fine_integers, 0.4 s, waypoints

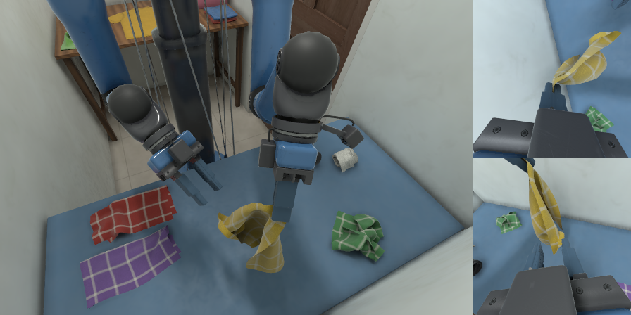R 461 -65 1025, 70 44 -57, 53 -85 0, 34. L 573 33 1094, 50 -25 -83, -75 36 -56, 2. Base. Camera 694 -95 1444, -57 22 -79, 33 94 2
46127,-6452,102494,-24778,-7120,-12938,3375,57253,3290,109442,-14568,23271,-7117,177,0,0,0

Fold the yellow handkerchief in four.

46128,-6451,102492,-24780,-7120,-12937,3375,57272,3295,109461,-14588,23266,-7117,0,1,-10,-2
